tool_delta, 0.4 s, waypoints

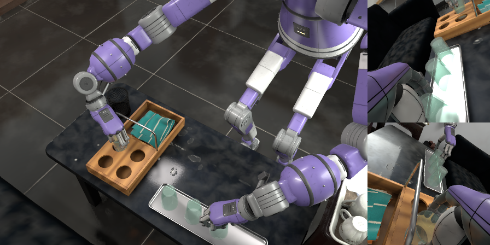R -224 957 685, 1 100 0, 65 0 -76, 48, tips 15 16 124, 24 79 125, 6 77 125, -10 43 56. L 108 973 396, 0 100 0, 100 0 -4, 57, tips 15 -11 125, 24 -82 125, 6 -83 125, -10 -40 66. Base. Camera 1485, 0 79 62, 100 0 0

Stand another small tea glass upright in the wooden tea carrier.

R500500512500500501485t502518497i499490499m500493499r500500500 L500500500500500501501t500500500i500500500r500500500 B500500500
